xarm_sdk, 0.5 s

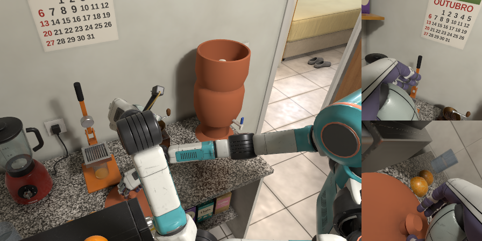R 726 -47 867, 29 -3 -96, 56 82 14, 41, tips 16 21 121, 21 77 123, 4 78 123, -12 80 119, -27 82 106. L 602 26 1381, -2 -79 -61, -99 10 -9, 93, tips 15 10 122, 21 -103 119, 4 -105 123, -13 -106 119, -28 -102 98. Camera 300 534 1820, 26 -73 -63, -94 -34 0
right.set_servo_cartesian([726.3, -47.1, 866.7, 171.7, 14.8, 143.4])
right.set_gripper_position(377)
right.move_thumb(15.5, 21.4, 121.3)
right.move_index(21.2, 77.0, 123.1)
right.move_middle(4.0, 78.4, 122.6)
right.move_ring(-12.3, 79.8, 119.2)
right.move_little(-27.1, 81.8, 106.3)
left.set_servo_cartesian([601.9, 26.2, 1381.1, -171.7, -52.0, -102.3])
left.set_gripper_position(850)
left.move_thumb(15.0, 9.7, 122.0)
left.move_index(21.3, -103.4, 119.1)
left.move_middle(4.0, -104.9, 122.9)
left.move_ring(-12.6, -105.6, 119.4)
left.move_little(-28.4, -101.5, 98.4)

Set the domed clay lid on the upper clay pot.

right.set_servo_cartesian([726.4, -46.8, 852.4, 171.7, 14.9, 143.4])
right.set_gripper_position(441)
right.move_thumb(14.5, 15.7, 122.2)
right.move_index(21.2, 79.3, 123.1)
right.move_middle(3.9, 79.1, 122.7)
right.move_ring(-12.4, 79.9, 119.2)
right.move_little(-27.2, 82.1, 106.4)
left.set_servo_cartesian([601.6, 25.9, 1381.4, -171.6, -52.0, -102.3])
